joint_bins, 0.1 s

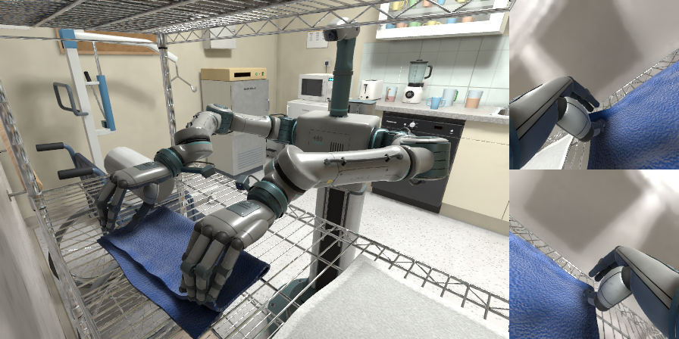R joints 109 31 74 70 31 56 -125, 799 -157 1004, 53 -6 -85, 84 -10 53, 25, tips 15 27 122, 21 67 123, 4 67 123, -12 68 119, -28 70 108. L joints 104 21 81 59 42 44 -137, 818 71 1003, 53 -7 -85, -84 10 -53, 25, tips 15 -27 122, 21 -68 123, 4 -68 123, -12 -68 119, -27 -70 108. Torso joints 670. Camera 1005 289 1284, -76 -52 -38, -56 83 -1

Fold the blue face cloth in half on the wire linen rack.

130 128 132 126 135 132 117 68 128 128 128 128 128 128 128 128 128 128 128 128 128 128 128 132 126 129 125 137 132 118 70 128 128 128 128 128 128 128 128 128 128 128 128 128 128 128 128
